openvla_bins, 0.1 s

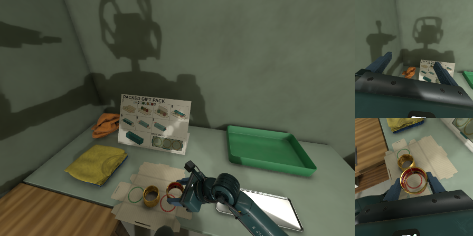R -7 271 492, -66 39 64, 43 -51 75, 65. L -460 -152 165, 6 -46 89, 97 22 5, 110. Base. Head -5 34. Camera 597, 0 -82 -57

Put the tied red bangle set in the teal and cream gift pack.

125 128 128 128 127 127 144 128 128 128 128 128 128 255 128 128 128 128 128
